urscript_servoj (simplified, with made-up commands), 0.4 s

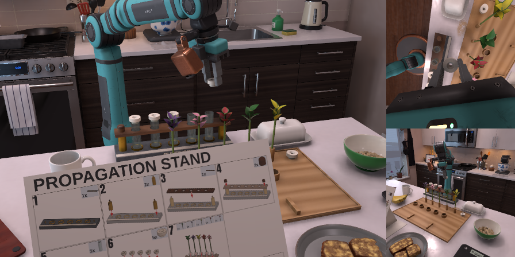R joints -31 -9 88 12 101 92, 454 293 247, -11 17 -98, 85 53 0, 33. Camera 1488 79 582, -90 14 -42, 15 99 -1
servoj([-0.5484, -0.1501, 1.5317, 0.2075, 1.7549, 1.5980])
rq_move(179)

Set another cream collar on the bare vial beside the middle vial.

servoj([-0.5097, -0.3113, 1.8088, 0.2034, 1.6393, 1.5924])
rq_move(192)
